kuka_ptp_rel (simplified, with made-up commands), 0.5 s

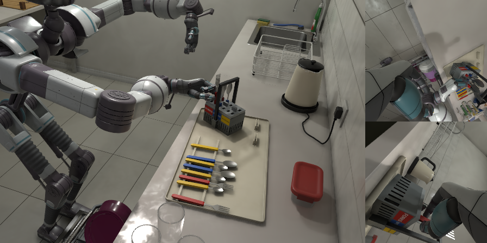R joints 117 11 -106 106 -17 -91 19, 788 156 1030, 87 -48 7, 47 87 15, 2, tips 22 43 153, 24 74 155, 9 56 80. L joints 91 93 -52 105 143 -77 109, 588 413 1139, 16 -99 0, -1 0 100, 29, tips 22 -34 153, 30 -82 155, 6 -83 154. Torso joints 378. Base. Camera 1009 -1040 1699, -23 80 -56, 94 32 7

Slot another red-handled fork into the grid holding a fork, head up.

R: GRIP(5.4)
R: SET_thumb({thumb_x -0.1, thumb_y -2.7, thumb_z 0.2})
R: SET_index({index_x -1.0, index_y 3.3, index_z 0.1})
L: GRIP(28.7)
